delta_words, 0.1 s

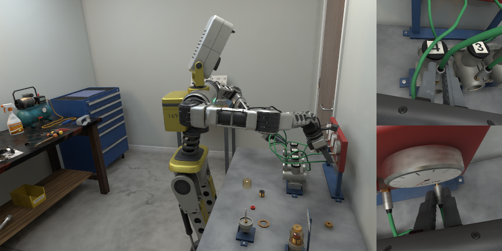R 574 556 1035, 48 86 -16, -32 0 -95, 11. L 482 595 1321, 71 50 -50, -58 0 -82, 11. Base. Camera 725, -2 32 95, 100 7 0

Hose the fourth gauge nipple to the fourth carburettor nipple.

R right 6 up 1 near 2 tipright 1 close 11 L down 8 away 1 tipleft 1 close 11
